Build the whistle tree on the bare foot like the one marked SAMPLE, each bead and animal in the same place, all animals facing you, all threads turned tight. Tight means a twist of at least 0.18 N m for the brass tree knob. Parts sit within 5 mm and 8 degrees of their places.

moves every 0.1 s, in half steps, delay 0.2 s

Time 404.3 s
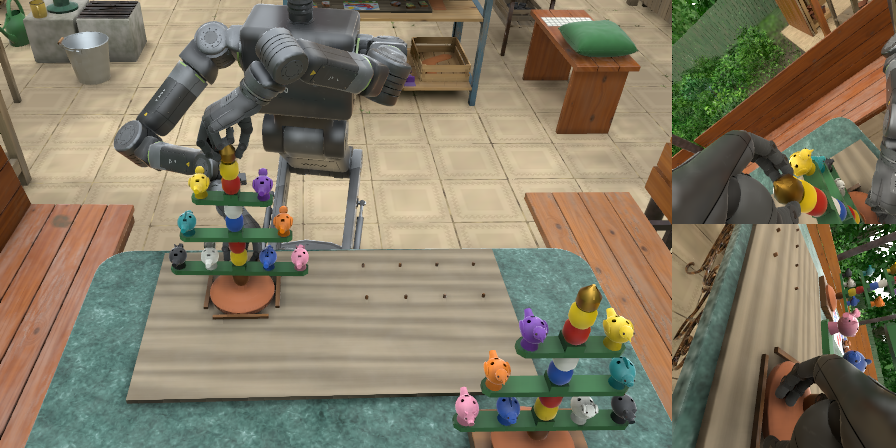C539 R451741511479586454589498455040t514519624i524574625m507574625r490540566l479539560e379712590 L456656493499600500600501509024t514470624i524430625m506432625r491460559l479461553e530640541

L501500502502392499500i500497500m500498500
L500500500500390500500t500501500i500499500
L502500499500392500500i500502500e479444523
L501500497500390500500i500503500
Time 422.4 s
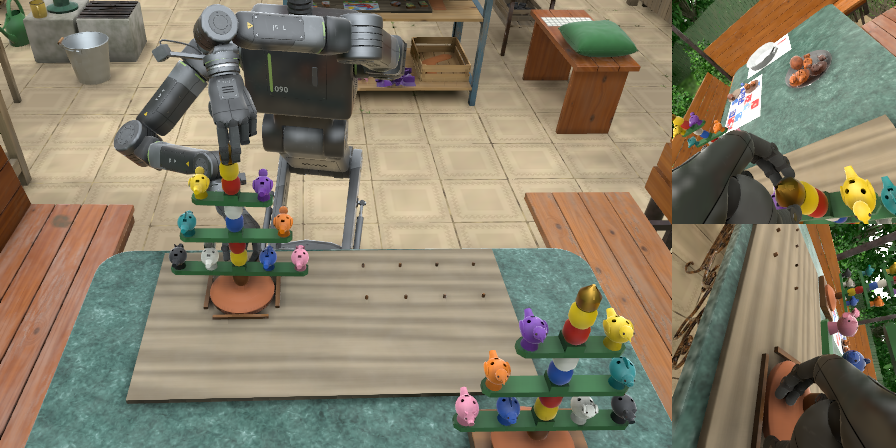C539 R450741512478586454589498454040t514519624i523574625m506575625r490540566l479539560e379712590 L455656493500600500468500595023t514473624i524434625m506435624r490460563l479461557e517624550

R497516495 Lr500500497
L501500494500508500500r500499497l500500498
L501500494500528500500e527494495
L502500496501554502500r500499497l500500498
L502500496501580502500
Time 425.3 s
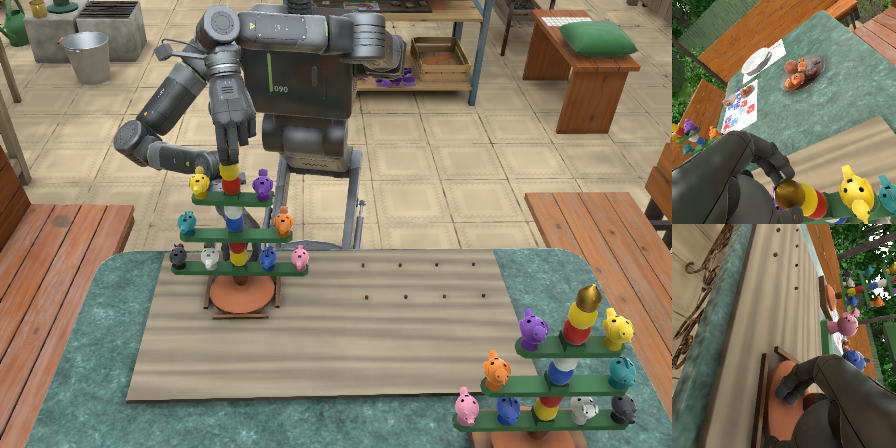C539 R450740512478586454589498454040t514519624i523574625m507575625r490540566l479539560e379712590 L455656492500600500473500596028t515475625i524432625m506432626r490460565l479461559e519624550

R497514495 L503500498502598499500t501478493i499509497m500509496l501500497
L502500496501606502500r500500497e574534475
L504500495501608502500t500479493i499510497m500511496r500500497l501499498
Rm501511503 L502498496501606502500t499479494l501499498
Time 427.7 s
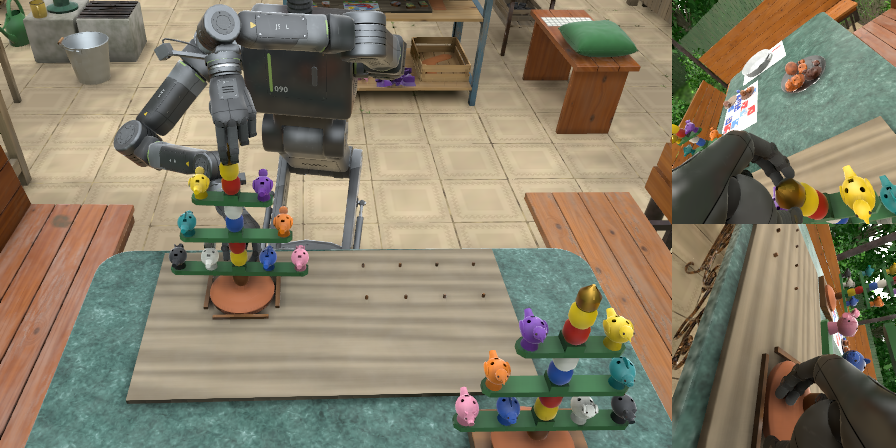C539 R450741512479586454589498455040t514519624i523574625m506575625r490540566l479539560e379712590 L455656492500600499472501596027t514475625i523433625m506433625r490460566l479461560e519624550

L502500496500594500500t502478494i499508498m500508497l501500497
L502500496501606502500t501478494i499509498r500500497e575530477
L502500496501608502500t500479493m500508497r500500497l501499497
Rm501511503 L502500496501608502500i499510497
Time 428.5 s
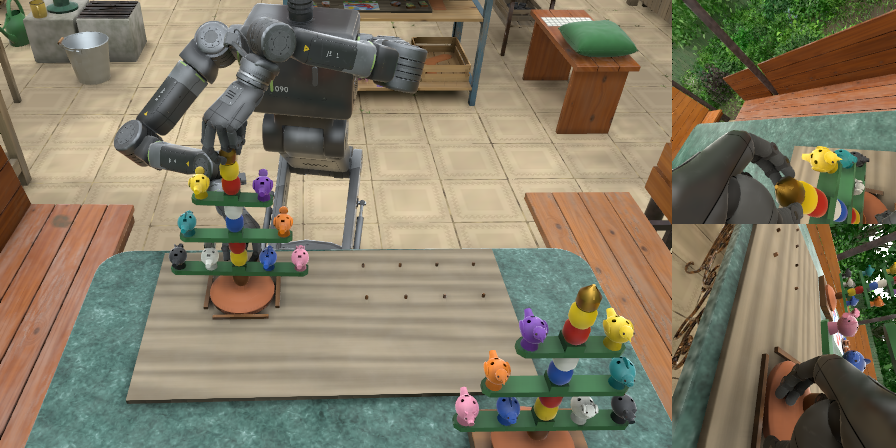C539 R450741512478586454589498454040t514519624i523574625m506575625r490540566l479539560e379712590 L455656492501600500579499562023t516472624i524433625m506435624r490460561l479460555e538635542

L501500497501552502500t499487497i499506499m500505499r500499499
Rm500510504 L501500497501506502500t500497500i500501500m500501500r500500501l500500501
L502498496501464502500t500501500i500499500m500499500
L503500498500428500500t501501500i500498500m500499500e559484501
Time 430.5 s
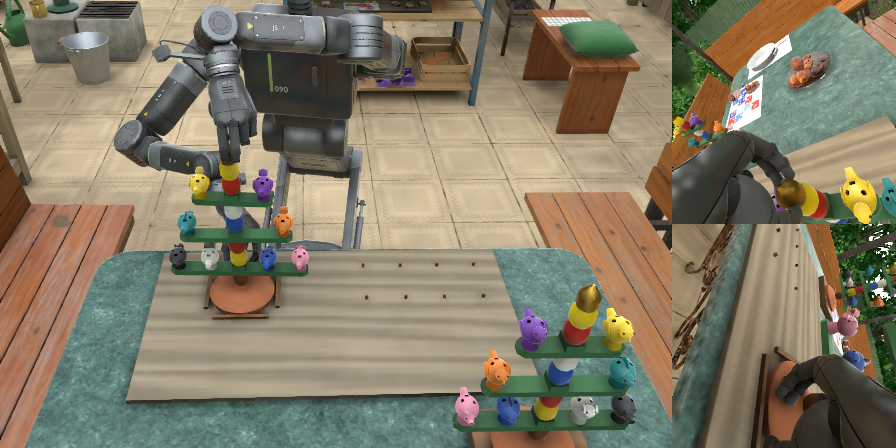C539 R450741512479586454589498455040t514519624i523574625m506575625r490540566l479539560e379712590 L455656492500600500468500595025t514474624i523434625m506435624r490460564l479460558e517624550

R497516495 L502500496503558501500l500500498
L502500496503586501500i499509498r500500497l500500498
Rm500510503 L502500496500602500500
L502500496500604500500r500499497l500499498
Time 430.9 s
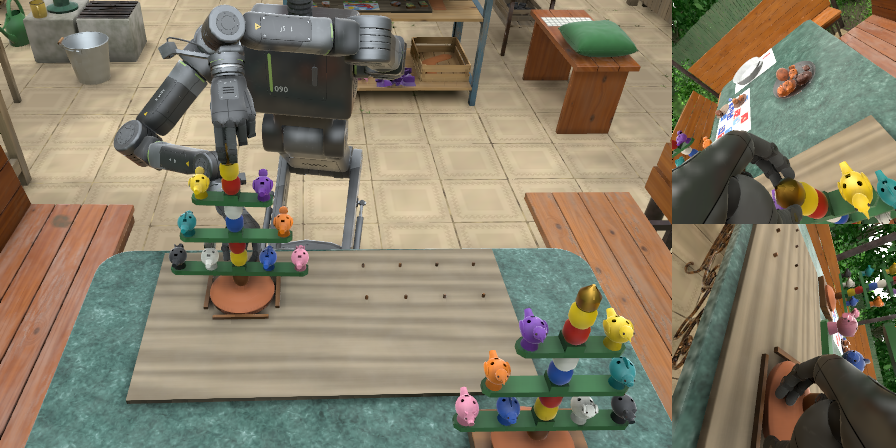C539 R450740512479586454589498455040t514519624i523574625m506575626r490540566l479539560e379712590 L455656493500600500488500599024t515473624i523434625m505435624r490460561l479460555e524625549

L502500496500606500500
L502500496501606502500
Rm501511503 L502500496501606502500t500480494r500499498l500499498e498540485
L502500496500606500500
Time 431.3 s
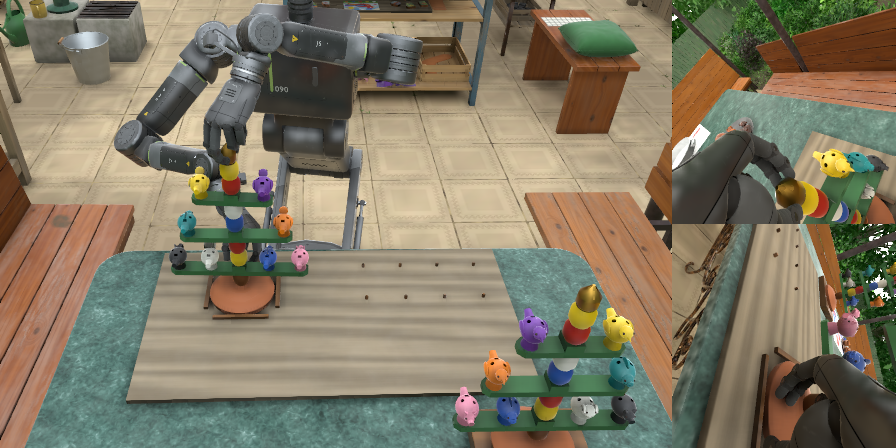C539 R451741512478586454589498455040t514519624i523574625m506574625r490540566l479539560e379712590 L455656492501600500558500582023t516473624i524434625m505435624r490459558l478459553e537633543

L501500497500592500500
L501500497501570502500t499482494r500499499
L502500499501532502500t499491498i499505499m500504499r500499500
L502500499502488499500t501500500i500499500m500499500r500500501
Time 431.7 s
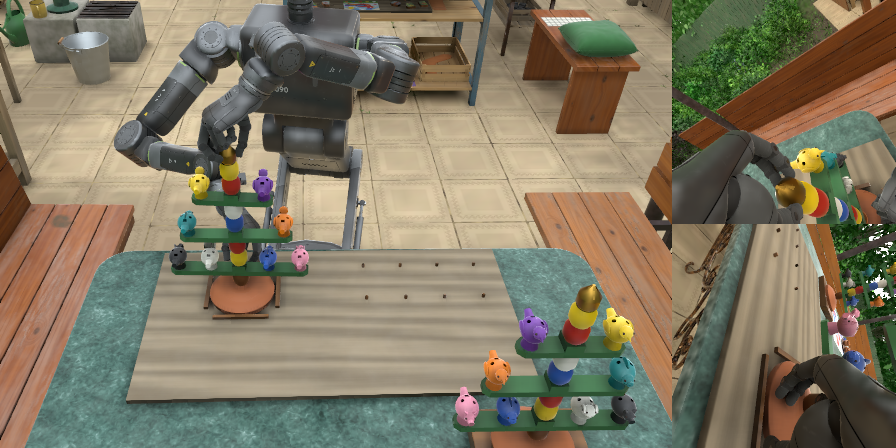C539 R450741512478586454589498455040t514519624i523574625m506574625r490540566l479539560e379712590 L455656492501600499597500524023t516473624i524434625m505435624r490458556l478458551e532640541

L503500498502448499500t500501500r500501501
L503500498500418500500t501501500i500498500m500498500e555482501
L502500499500402500500t500502500i500498500m500498500
L500498500501394502500t500503500i500497500m500497500
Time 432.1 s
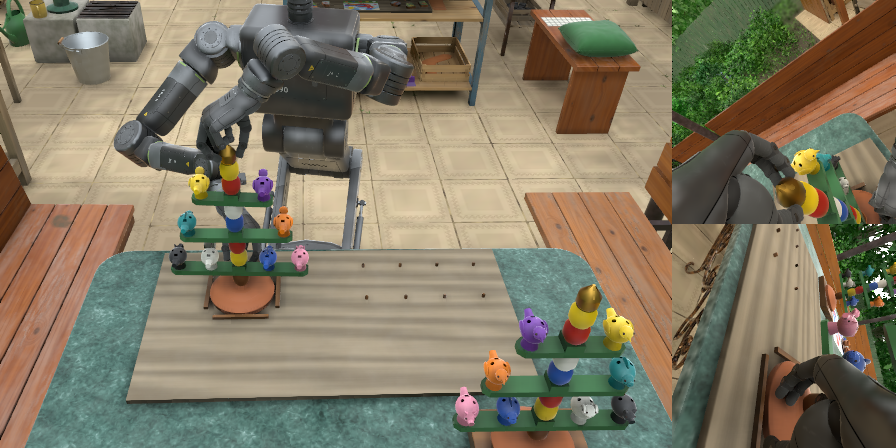C539 R450741511479586454589498455040t514519624i523574625m506574625r490540566l479539560e379712590 L455656492501600500597499526026t516474624i524432625m505434625r490458557l478458551e532640541

L499500498501390502500t500503500e489448521
L499500498501388502500m500498500r500500501l500501501
Rm501512503 L499500498500390500500m500498500r500500503l500501503
L499500498500392500500m501498501r500501503
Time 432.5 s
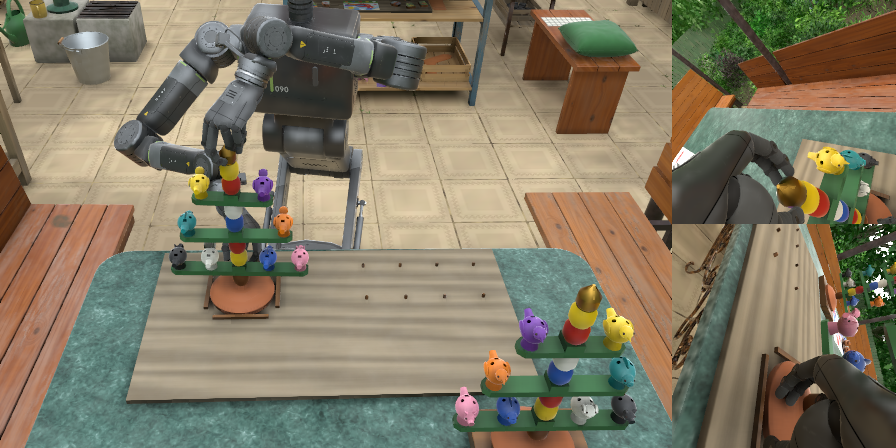C539 R451741511478586454589498454040t514519624i523574625m506574625r490540566l479539560e379712590 L456656492500600500563500578031t516476624i524429625m505432625r490459557l478458551e537632544

L500498500500410500500t499495500i499505500m501503501r500501508l501502508e417476526
L498498501500444500500
L501498502502484499500i500505500m500505500l501501505
L502500499502520499500t501498500i500501500m500501500
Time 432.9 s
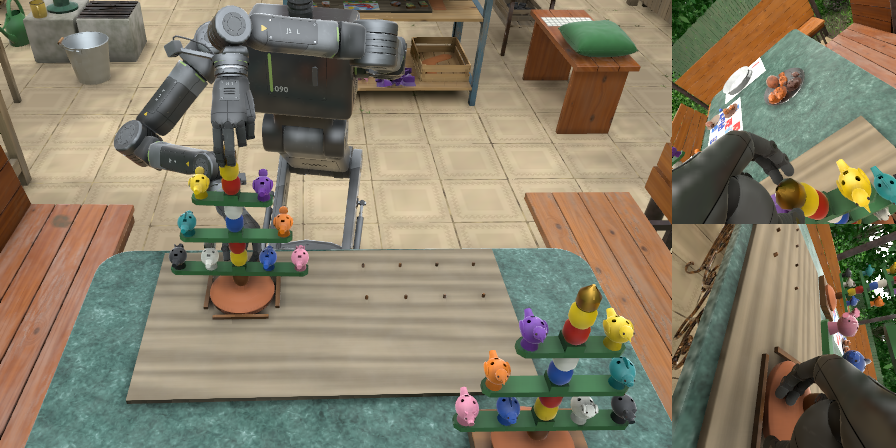C539 R450741512478586454589498454040t514519624i523575625m506575625r490540566l479539560e379712590 L455656492500600500491500600034t516478624i524429625m506429625r490459560l478459554e523625549

Rm500510504 L503502498501552502500t501491498i499504499m500504498r500500499l500500499
L502502499501582502500t502483495i499508497m500508496r500500497l500500497
L502500499503600501500t501480494i499510497m500509496l501500497e575528477
L501500497500606500500r500500497
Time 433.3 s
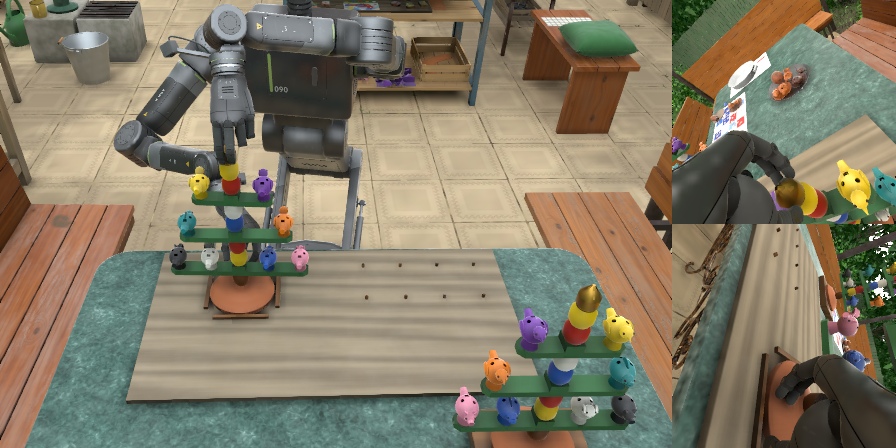C539 R450741512478586454589498454040t514519624i523574625m506575625r490540566l479539560e379712590 L455656493501600500486500599027t515475625i524432626m506432626r490460566l479461560e524625548

L501498497500606500500t500481494i498511497m500510497r500500497l501499497
L501498497501606502500
L501498497501604502500r500500497
Rm501512504 L502498499500604500500t500480494r500500497l500500498
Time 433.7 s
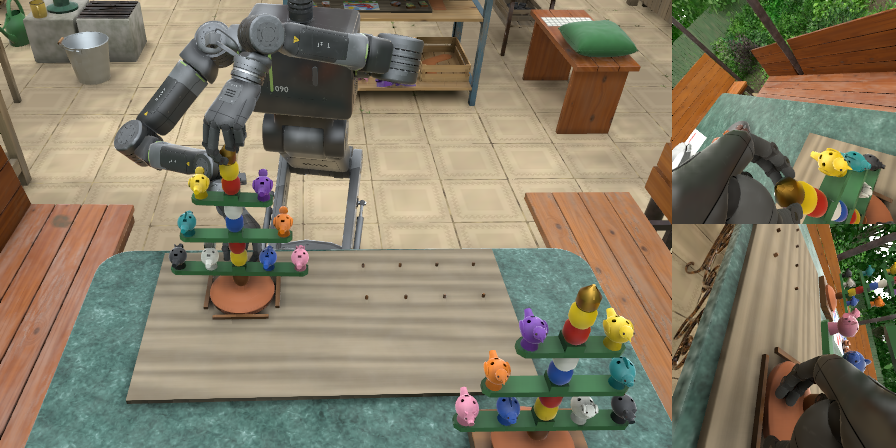C539 R451741512478586454589498455040t514519624i523574625m506574625r490540566l479539560e379712590 L455656493501600500561499579024t516472624i524433625m506434625r490460562l479461556e537633543

L500498500498594501500
L500500500498572501500m499509497r500499498l500500498
Lt500490498i499505499m500504499l500500499
L500498500500492500500t500499500i500499500m501500500r500500501l500500501e510490501
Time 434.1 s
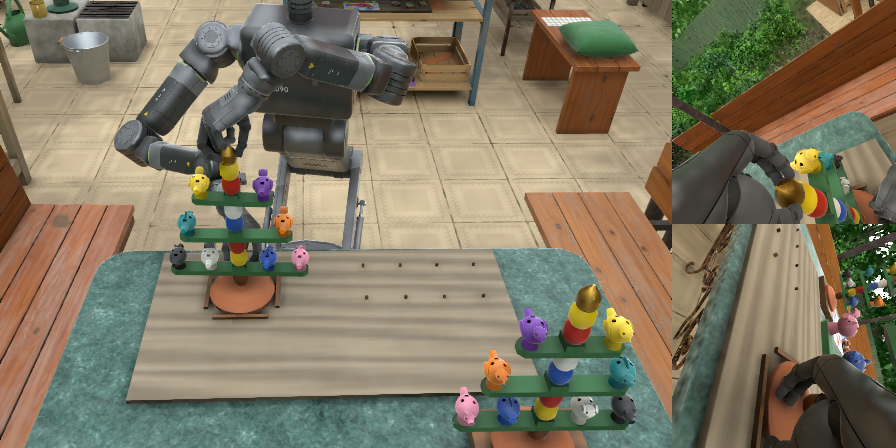C539 R451741511478586454589498455040t514519624i523574625m506574625r490540566l479539560e379712590 L455656493501600500598499520024t516473624i523434625m506434625r491460559l479460553e531640541

L501498497502452499500t500501500m501499500
L502500499502420499500t500501500i500498500m500498500
L502500499500402500500t501501500i500498500m500498500
Rm501513503 L502500499498394501500t501502500i500497500m500497500
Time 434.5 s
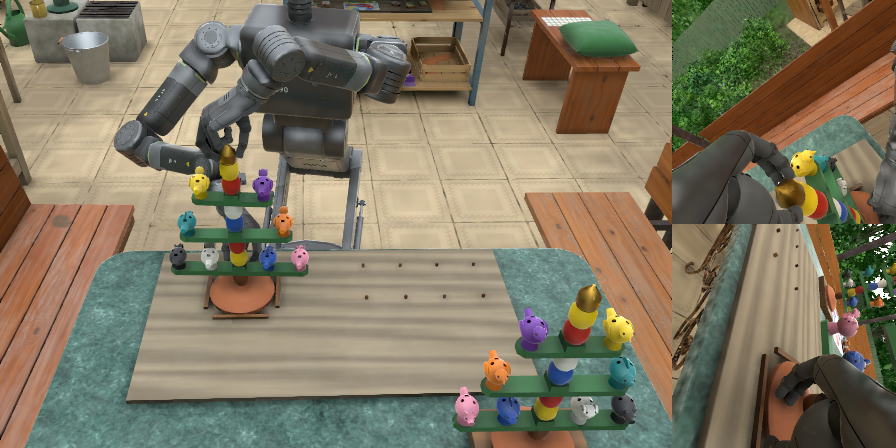C539 R451741511479586454589498455040t514519624i523574625m506574625r490540566l479539560e379712590 L455656492501600500598499519027t515475625i523433625m507433625r491460559l479460553e531639541

L502500499500392500500e500450519
L499500498500392500500m500498500
L499500498500392500500r500500502l500500502
L499500498500390500500t500501500i500499500e423462527
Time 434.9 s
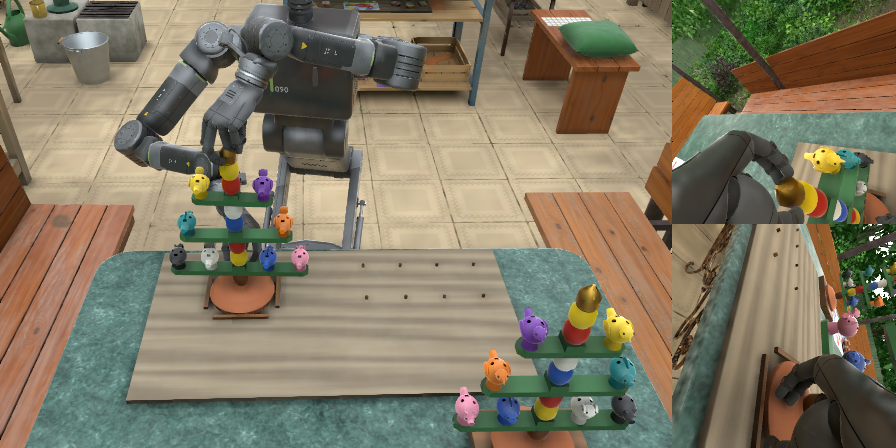C539 R451741512478586454589498454040t514519624i523574625m506574625r490540566l479539560e379712590 L455656493501600500568499573031t515476625i523430625m507430625r491460559l479460554e537632544

L501498497500404500500t500494500i500504500m499505500r499500507l500501506
L501498497500432500500
Lm500505500
L503500498500510500500t500499499m500501499
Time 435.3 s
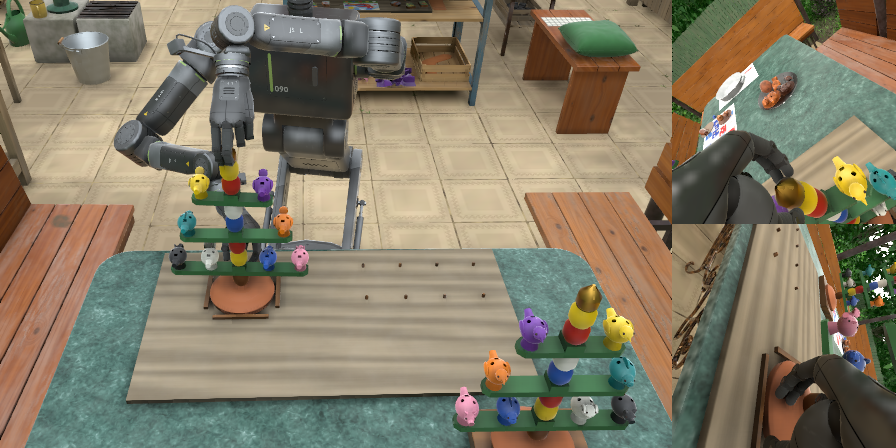C539 R450741512478586454589498454040t514519624i523574625m506575625r490540566l479539560e379712590 L455656493500600500498500600033t515477624i523429625m507429625r491460561l479460555e524624549

Rm501511504 L503500498500548500500t501492498i500502499m500505498r500500499l500500499
L503502498500578500500t501483496i499506499m500508497r500500497l501500497e570514480
L502500499501598502500t501478493i499509497m500511496
L502500499501604502500i499509498r500500497l501499497
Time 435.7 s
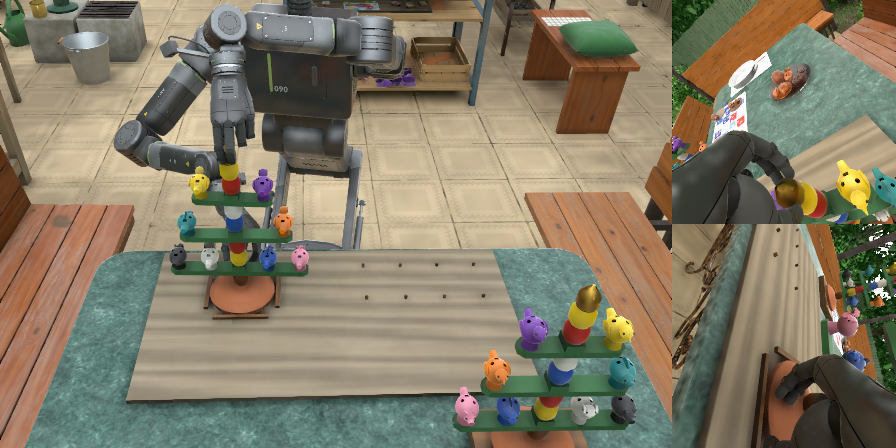C539 R450741512478586454589498454040t514519624i523574625m506575625r490540566l479539560e379712590 L455656493500600500492500600026t516474624i524433625m506432625r490460566l478461560e524625548

L501500497501606502500t500479493i499510497m499511496r500500497l501499497e546544478
L501500497500606500500t499482495i499508498m499510497
L501500497500606500500t499484495i499507498m500509497r500500497l500500498
L501498497500606500500t499483495i499508498r500499497l500500498
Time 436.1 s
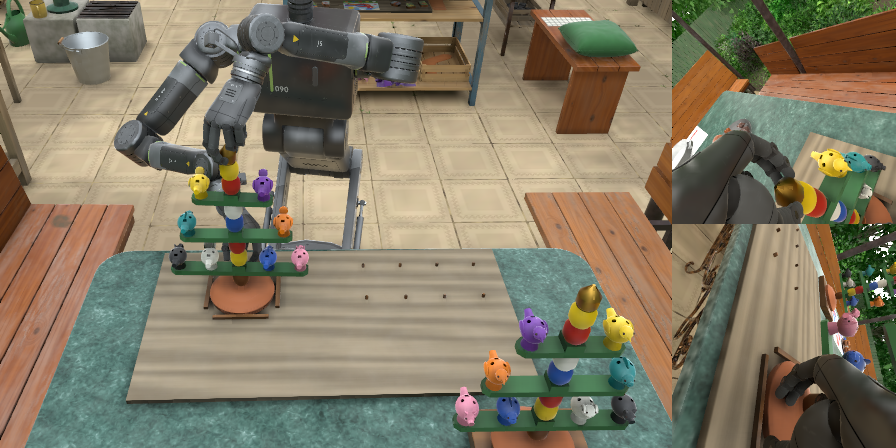C539 R451741511478586454589498454040t514519624i523574625m506574625r490540566l479539560e379712590 L455656493501600500559499581023t517472624i524434625m506433625r490460562l479460556e537632544

Rm500512503 L501500497500596500500t499480494m500510496l500500498
L499500498500574500500i499509498r500499497l500499498
L499500498500540500500t499488497i499505499m500506498r500500499l500500499
L499500498500498500500t500499500i499500500m500501500r500501501l500500501
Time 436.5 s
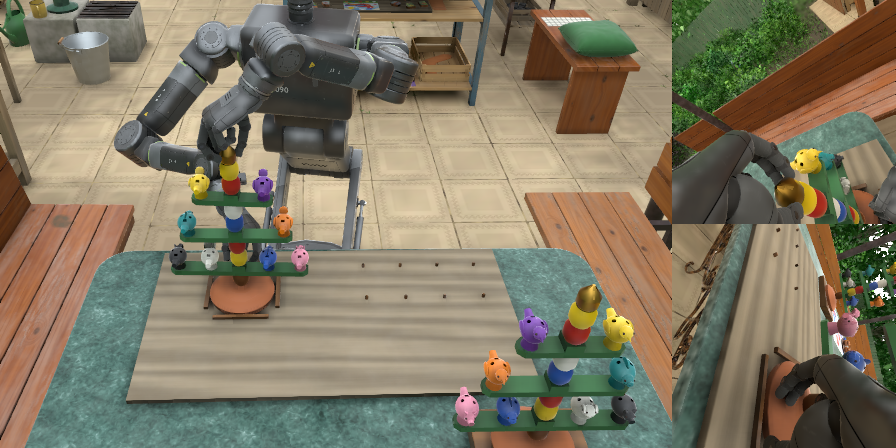C539 R451741511478586454589498454040t514519624i523574625m506574625r490540566l479539560e379712590 L455656493501600500598499522024t517472624i524434625m506433625r490459559l479460553e531640541

L501498497499456498500t500501500i500498500m500499500e546496497
L501500497499422498500i500497500m500498500
L502500499500402500500t501501500i500497500m500497500e561470507
Rm501512504 L503500501500394500500t501501500i500497500m500497500
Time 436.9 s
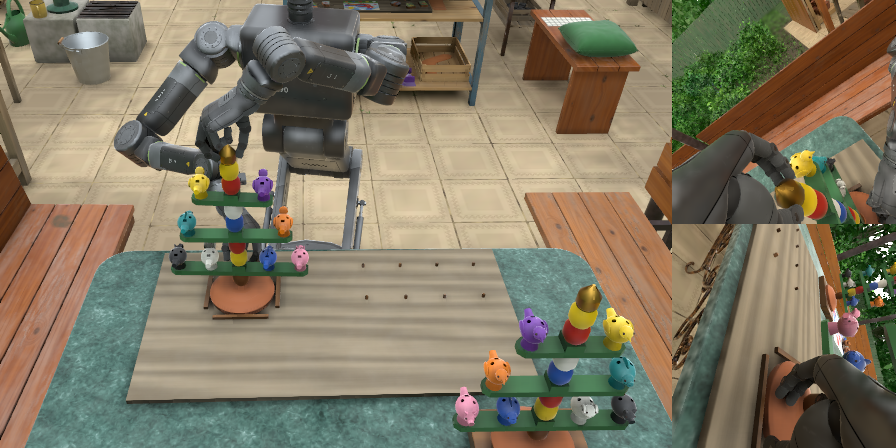C539 R451741512478586454589498455040t514519624i523574625m506574625r490540566l479539560e379712590 L455656493501600500598499517027t516475625i523433625m506433625r490460559l478460553e530640541

Rm501513504 L500498500500392500500t501502499m500497500
L499500498500390500500t500503499i500499500r500500502l500500501
L498500497500392500500t499502500l500500502e448452526
L501500497500392500500i500499500r500501503
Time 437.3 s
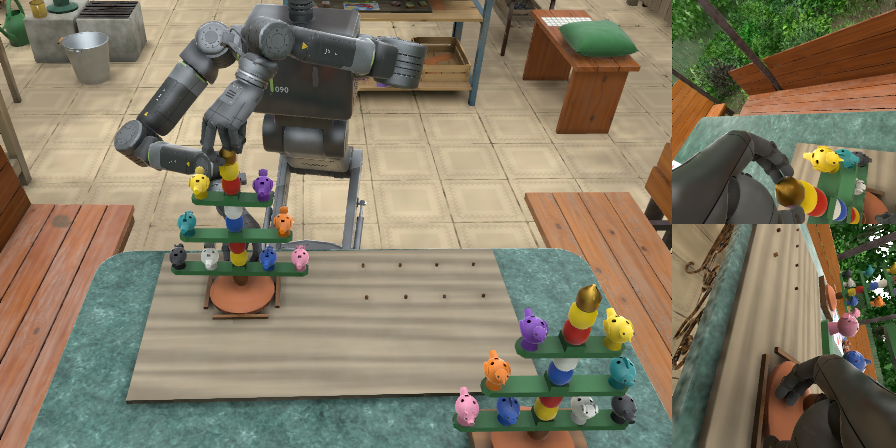C539 R451741512478586454589498454040t514519624i523574625m506574625r490540566l479539560e379712590 L455656493501600501562499579032t517476625i524430625m506429625r490460559l478460554e537632544

L501498497498402501500t499496500i500503500m500504500r500500505l501501505
L501500497498428501500t499495500i500504500m500505500
L501500497500456500500t499495500m500505500r500499503
Rm501512503 L503500498t500496500i500504500m500504500
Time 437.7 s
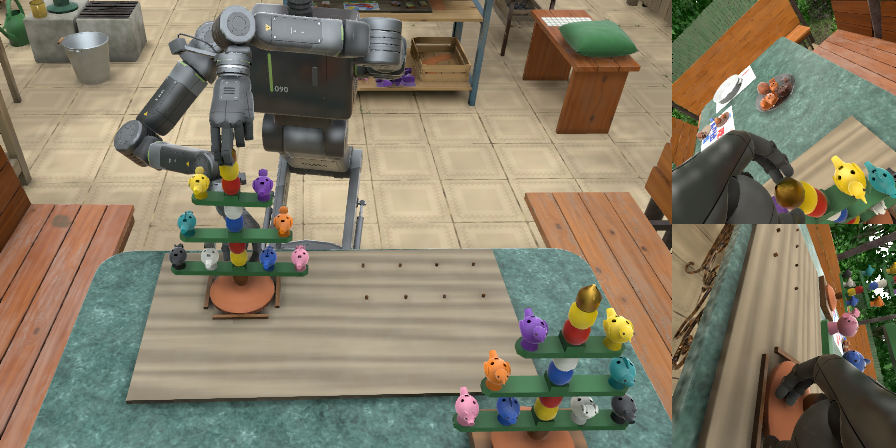C539 R450741512478586454589498454040t514519624i523574625m506575625r490540566l479539560e379712590 L455656493500600500492500600033t516477624i524429625m506429625r490461563l478460556e525624548

Lt501497499i500501500m500501499
Lt502489497i499504499m500505498r500499498l500500498
Lt502481495i499507498m499508497r500500497
Lt502479493i499509497m499510496l501500497
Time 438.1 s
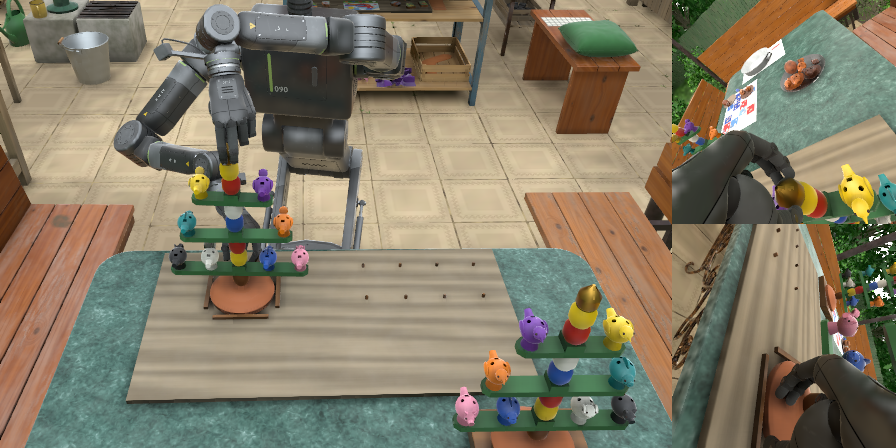C539 R450741512479586454589498455040t514519624i523574625m506575625r490540566l479539560e379712590 L455656493500600500473500596027t515475625i524433625m506433626r490460566l479461560e519624550

Lt502479494i499510497m500510496r500500497l501499497
L502500496500506500500m500511496r500500497
L502498496500524500500r500500497l500500498e524494497
Rm501511503 L501498497500548500500r500500497l500500498
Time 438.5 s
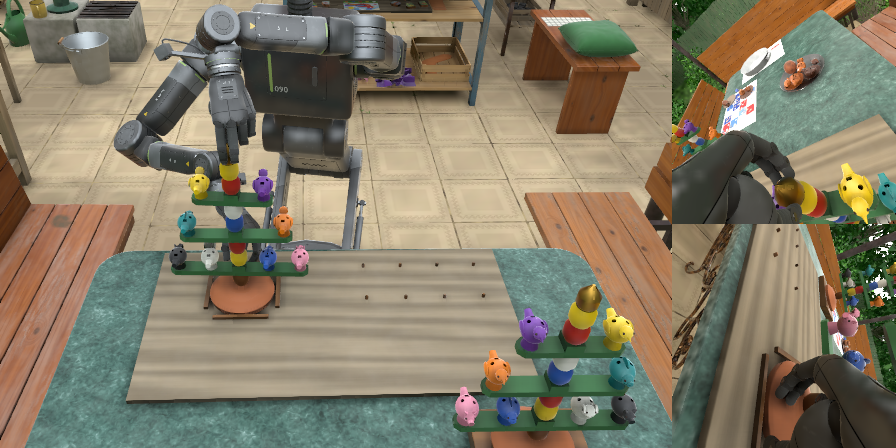C539 R450741512478586454589498454040t514519624i523574625m506575625r490540566l479539560e379712590 L455656493500600500474500596024t515472624i524433625m506434625r490460563l479461557e519624550

L501500497501576502500
L501500497501596502500m500509497r500499497l500499498
Rm501511504 L502500499501604502500e568536476
L502500499500606500500
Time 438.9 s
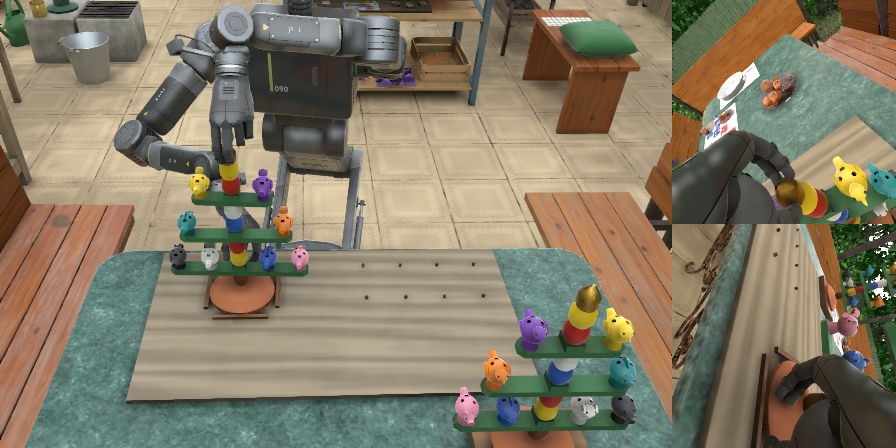C539 R450741512478586454589498454040t514519624i523574625m506575625r490540566l479539560e379712590 L455656493500600500506500600024t515473624i524433625m506434625r491460559l479460554e528625548

L501498497500606500500r499499499l500499498
L499498498500604500500
L499498498500606500500
L500500500500598500500r500499499
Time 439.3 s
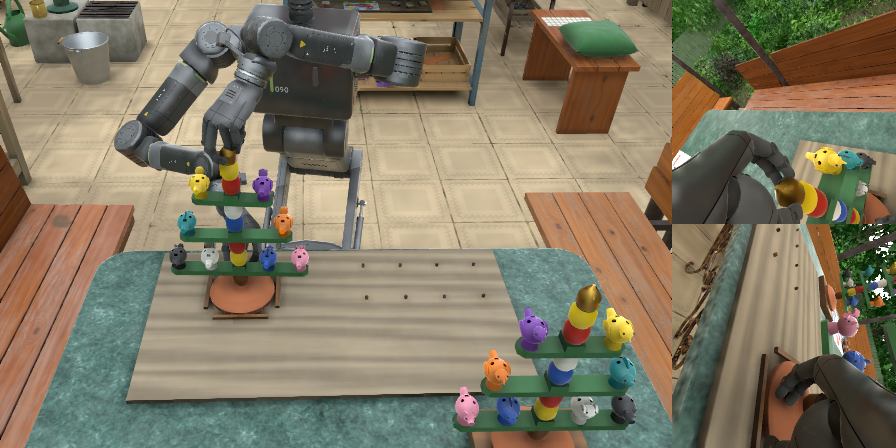C539 R451741511478586454589498454040t514519624i523574625m506574625r490540566l479539560e379712590 L455656493501600500571499570024t516473624i524433625m506434625r490459557l479459552e538634543

L500500500498578501500
Rm500513504 L498500501498544501500t500487497i499506499m500506498
L500498500500502500500t500498500i500501500m500501500r500500501e499494503
L500498500501460497500t500501500i500499500m500499500r500501501e540490501
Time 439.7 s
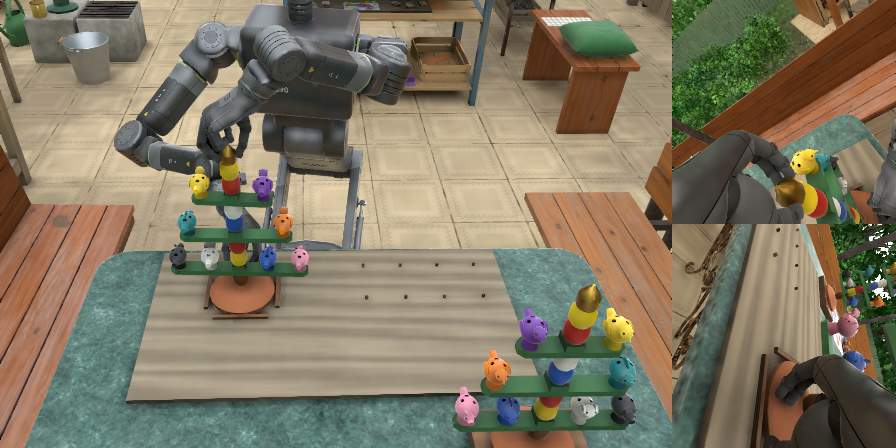C539 R451741511479586454589498455040t514519624i523574625m507574625r490540566l479539560e379712590 L455656492500600500599500511024t517473624i524433625m506435625r490458556l478459551e528640541

L502500499499424498500t500501500i500498500m500498500
L502500499500404500500t501501500i500497500m500498500
Rm501513503 L502500499500396500500t501501500i500497500m500497500
L500500500500394500500t501502500m500497500e506448520
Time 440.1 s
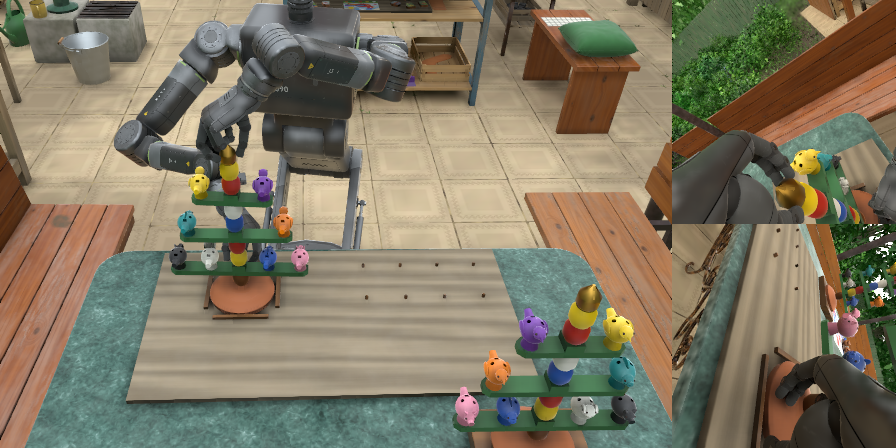C539 R451741512479586454589498455040t514519624i523574625m506574625r490540566l479539560e379712590 L455656492501600500597499523028t516476625i524433625m506433625r490458557l478459551e533638542

L499500498500390500500t500503500r500500501l500500501
L501500497500390500500t499502500i500499500m500498500r500502503l500501501
L501500497500390500500r500501506l500502505
L501498497498400501500t499494500i500503501m500504500r500501508l501502508e418470528
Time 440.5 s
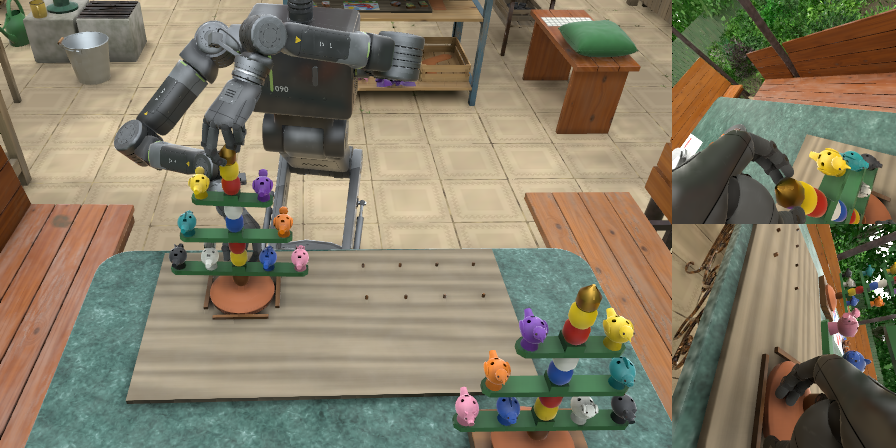C539 R450741512478586454589498454040t514519624i523574625m506575625r490540566l479539560e379712590 L455656493501600501548499588033t517477625i524430625m506429625r490459557l478459551e536629545

L501498497500426500500t499494500m500505500
L502498499500456500500t499494500i500505500m500505500
L503502498500478500500t500497499i500502499m500501499
Lt501489497i499505498m500505498r500499498l500500499
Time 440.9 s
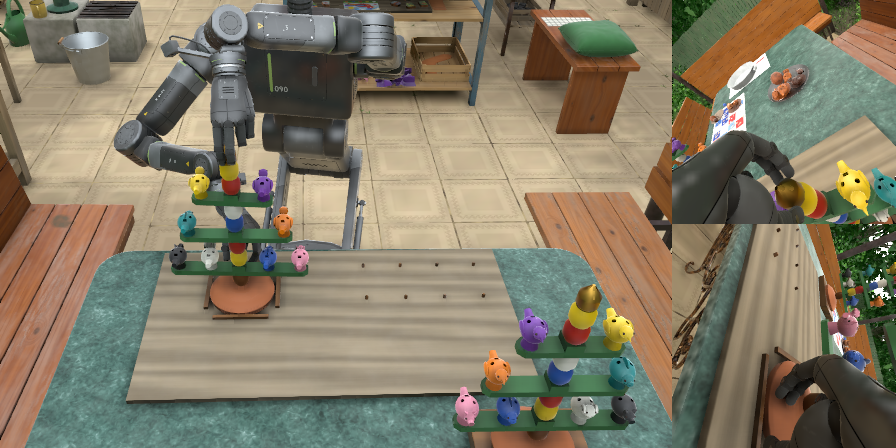C539 R450741512478586454589498454040t514519624i523574625m506575625r490540566l479539560e379712590 L455656493500600500482500598029t515475625i524431626m506431626r490460565l479461558e522623550

Lt502484495i499507498m500507497r500500497l500500497
Rm501511504 Lt502485496l501500497
Lt502485496i499507499m500507498r500500497
L502498496502508499500t502481495i499509498m500509497r500500497l501499498
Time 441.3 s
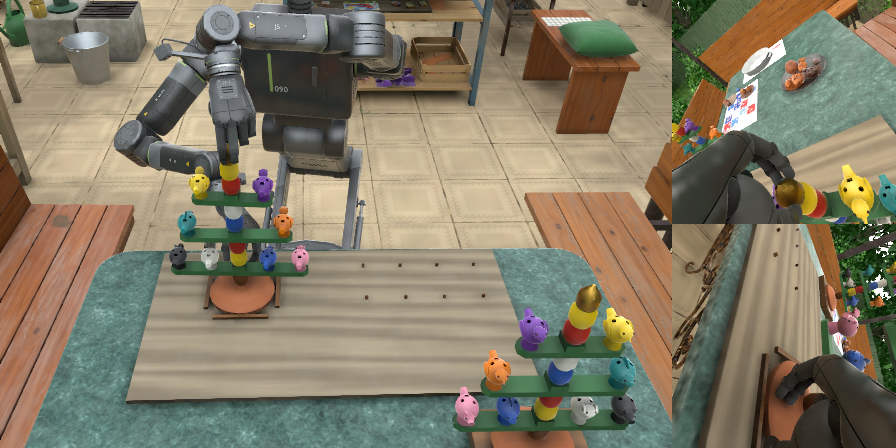C539 R450741512478586454589498454040t514519624i523574625m506575625r490540566l479539560e379712590 L455656493500600500473500596025t515473624i524433625m506433625r490460564l479461558e519623550

L502498496502518499500t503481494l500500498
L502500496501534502500t502480494i498510497r500500497l500500498
L502500496501552502500t502479494m499509497l500500498
L501498497500562500500t501477492i498511497m499510496r500499497l500499498
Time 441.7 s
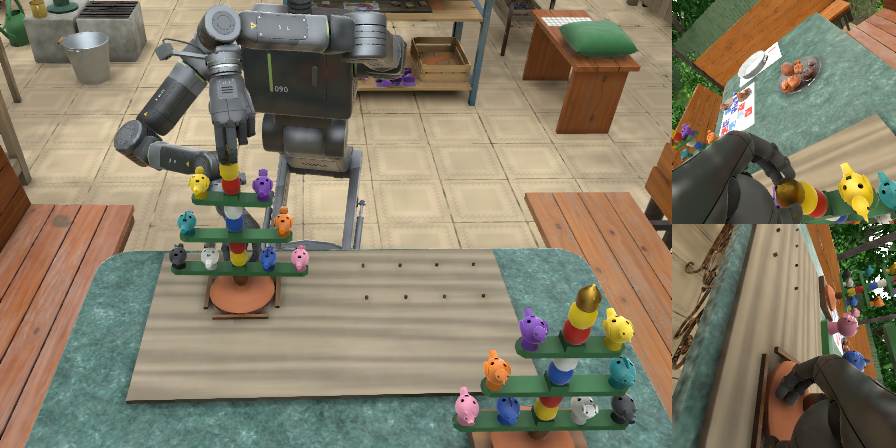C539 R450741512478586454589498454040t514519624i523574625m506575625r490540566l479539560e379712590 L455656493501600500478500598024t516472624i524434625m506433625r490460561l479460555e520623550

L501498497500566500500t501474491i498512497m500511496l500499498e551510487
L501498497501566502500t500473490i498513496m500511496
L501498497501566502500r499499498l500499499
L501498497501564502500t500474491l500499499
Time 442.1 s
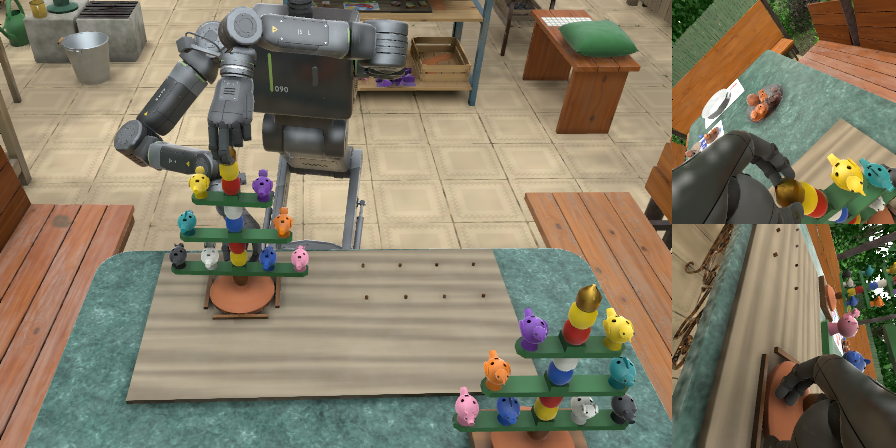C539 R451741511478586454589498454040t514519624i523574625m506574625r490540566l479539560e379712590 L455656493501600500519500598023t517472624i523434625m505434625r490459558l479460553e531626547

L501498497500564500500t500475491i499512496m501510496
L501498497500566500500t499476492i499511497r500498499l500499499
L501498497500566500500t499477492m501509497
L501498497500566500500t498477492i499510497
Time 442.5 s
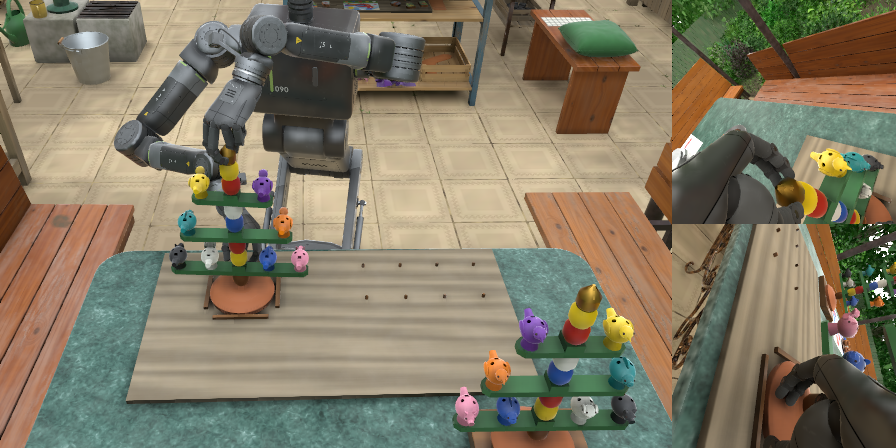C539 R451741511478586454589498454040t514519624i523574625m506574625r490540566l479539560e379712590 L455656493500600500556500583023t517472624i523434625m505435625r490459556l478459551e538631544

L500498500500566500500t498478493m500508497e480516494
L500498500500566500500t498479493
L499498498502566499500t498480494i498509498
L499498498502556499500t498481494m500508497
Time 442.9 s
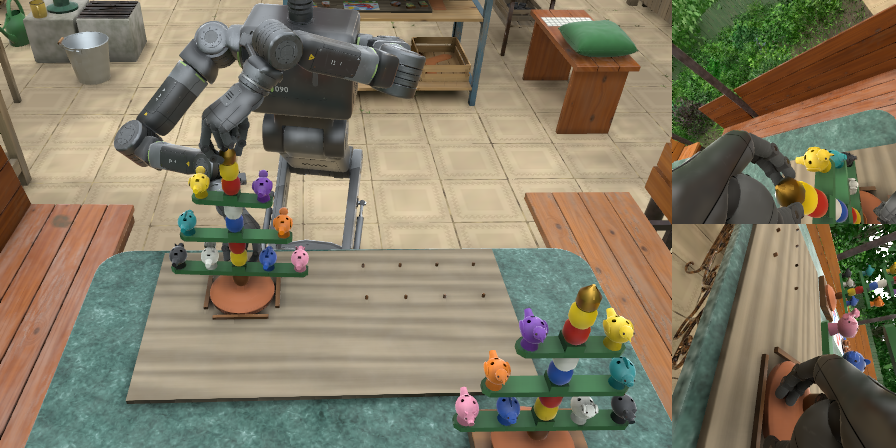C539 R451741511478586454589498454040t514519624i523574625m506574625r490540566l479539560e379712590 L455656492500600500590500543023t517472624i524434625m506434625r490457556l478458551e536637542

Rm500512503 L500498500500540500500t498480494
L500500500500522500500
Rm500512503
Lt497481494
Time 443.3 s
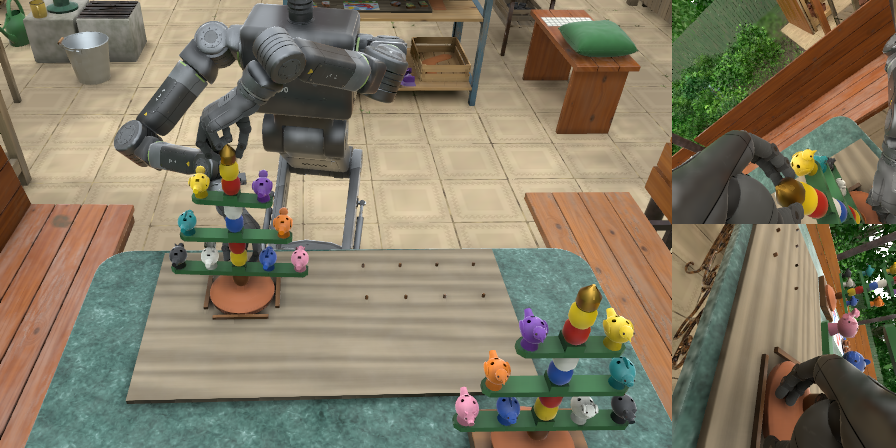C539 R451741511478586454589498455040t514519624i523574625m506574625r490540566l479539560e379712590 L455656492500600500600500506024t517473624i524434626m506434625r490457556l478458551e527639542

hold
hold
L500498500499480498500t498487496i499505498m500505498
Rm501513503 L500498500499458498500t500497500i500501500m500501500
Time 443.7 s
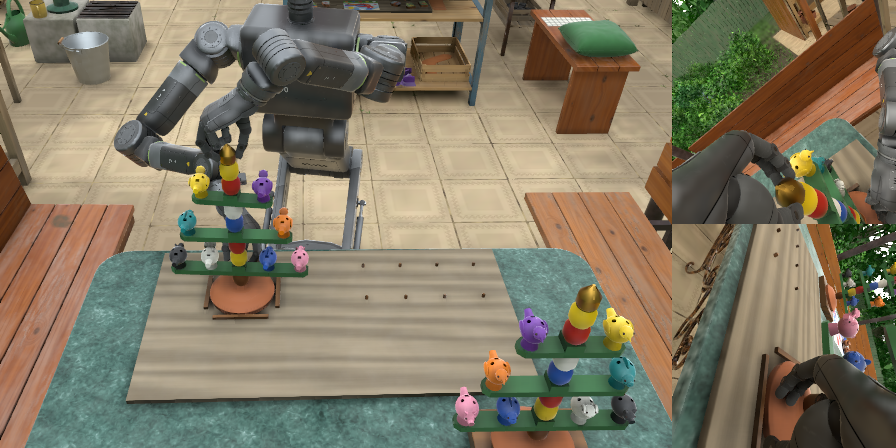C539 R451741512478586454589498455040t514519624i523574625m506574625r490540566l479539560e379712590 L455656492500600500600500503024t516473624i524434626m506434625r490457556l478458551e526639542

L502498499500430500500t501500500i500499500m500499500
L501498497500408500500t502501500i500498500m500499500e557470509
L502500499500396500500t502501500i500498500m500498500
Rm501512504 L500500500501394502500t502501500i500497500m500497500
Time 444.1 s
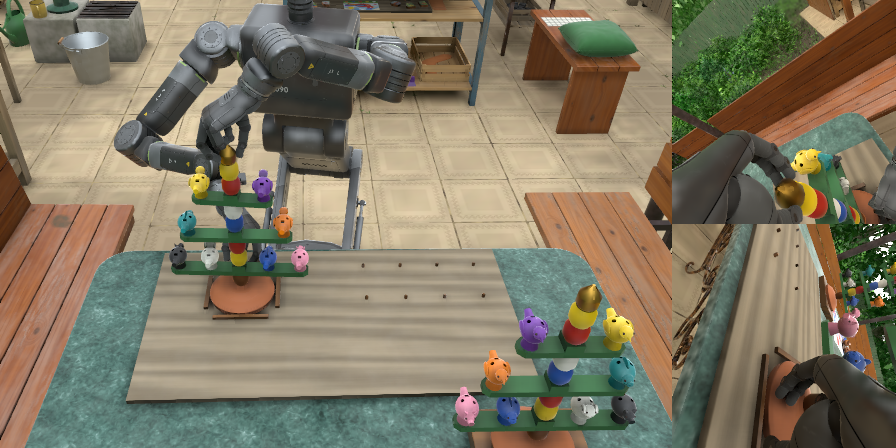C539 R450741512478586454589498455040t514519624i523574625m506575625r490540566l479539560e379712590 L455656493501600500595499530026t514475625i524433626m506433625r490457556l478458551e533638541

Rm501512504 L499500498501394502500t500504500i500496500m500495500r500501502l500501501
L501500497500392500500t499503500m500496500r500503503l501503503e452450525
L501500497500394500500m500498500r500502506l500501504
L501498497500398500500t499495500i500504500m500503500r500501509l501502508
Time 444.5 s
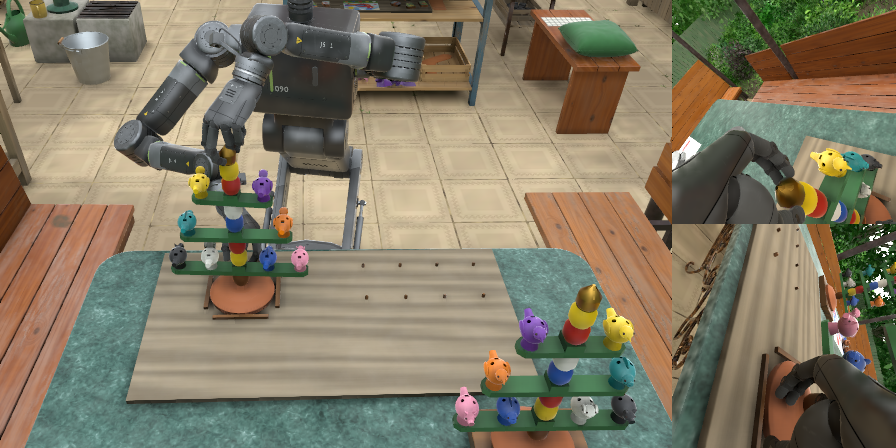C539 R450741512478586454589498454040t514519624i523575625m506575625r490540566l479539560e379712590 L455656493500600501549499587032t516476625i524430626m506430625r490457556l478458551e536629545

L501500497500422500500t499493500i500505500m500505500r500500507
L502500499500448500500i500505500m500505500
L503500498500476500500t500499500i500505500m500505500
Lt501498499i500501500m500501500
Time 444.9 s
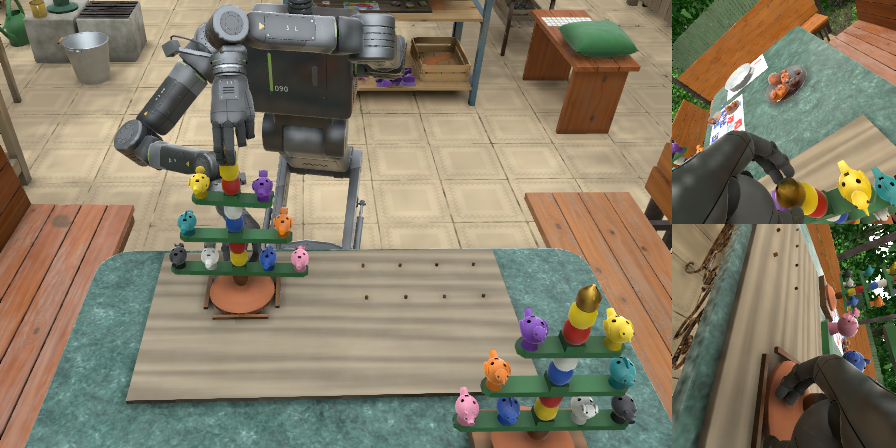C539 R450741512478586454589498454040t514519624i523575625m506575625r490540566l479539560e379712590 L455656493500600500484500599029t515475625i524431625m506430625r490460565l479461558e522623550

Lt502487497i499505499m500505498r500500499l500500499
Rm501511504 Lt502476493i498509497m500509496r500500497l501500497
Lt503471490i498513496m500512495
Lt503473490r500500497
